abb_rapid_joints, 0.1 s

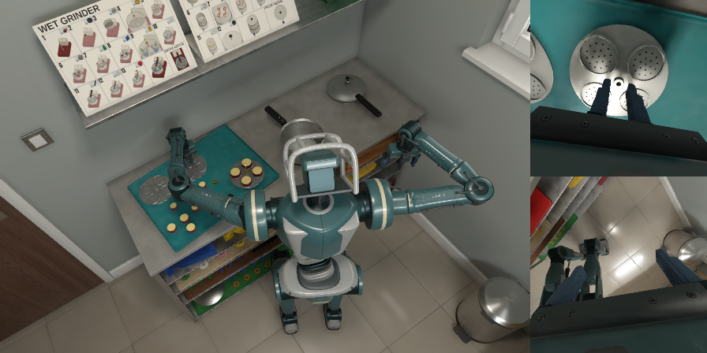R joints 35 103 -16 132 -69 97 -143, 275 -367 194, 0 0 -100, 0 -100 0, 110. L joints 83 63 -88 59 90 -85 28, 503 536 38, -1 0 -100, 53 -85 0, 25. Torso joints 357. Base. Camera -614 140 1498, 57 2 -82, -7 -100 -7
T_ROB_R: MoveAbsJ [35.2,103.2,-15.9,131.7,-68.5,97.3,-142.7], vmax, fine, tool0;
T_ROB_R: g_MoveTo 110.0;
T_ROB_L: MoveAbsJ [83.2,62.8,-88.3,58.9,89.5,-85.1,28.1], vmax, fine, tool0;
T_ROB_L: g_MoveTo 25.0;
Set_torso [357.0];
Set_base [0.0,0.0,0.0];

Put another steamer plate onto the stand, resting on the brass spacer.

T_ROB_L: MoveAbsJ [82.3,62.9,-88.2,59.1,89.4,-84.0,31.4], vmax, fine, tool0;
Set_base [-0.3,0.0,0.0];
